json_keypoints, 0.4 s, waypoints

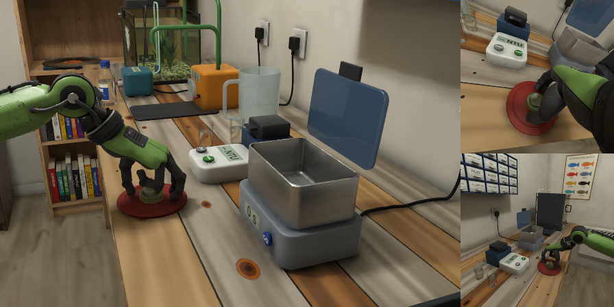R 488 -201 23, 6 16 -99, 92 -38 -1, 63, tips 15 9 125, 24 85 125, 6 89 125, -10 40 64. Camera 385 -901 387, 32 87 -38, 94 -34 1
{"arm": {"points": [480.9, -220.7, 141.0, 449.3, -185.4, 23.2, 526.0, -217.0, 22.4], "thumb": [15.2, 8.9, 124.6], "index": [23.9, 84.5, 125.5], "middle": [6.2, 89.3, 125.0], "ring": [-9.9, 39.5, 63.7]}}

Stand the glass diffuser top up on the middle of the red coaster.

{"arm": {"points": [484.6, -221.2, 172.2, 456.1, -188.9, 52.9, 532.1, -219.4, 54.7], "thumb": [15.3, 8.3, 124.6], "index": [23.9, 84.8, 125.5], "middle": [6.2, 86.0, 125.0], "ring": [-9.9, 40.4, 66.0]}}
